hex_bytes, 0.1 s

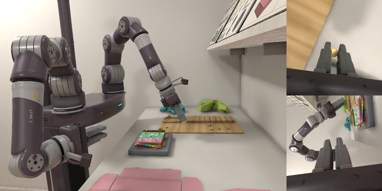R -141 209 657, 58 -2 81, 1 100 2, 12. L 154 266 964, 43 90 3, 5 0 -100, 17. Base. Camera 356, -1 16 99, 100 6 0

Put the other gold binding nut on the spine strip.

800800800800800800E076CD812764800800800FFF800800800
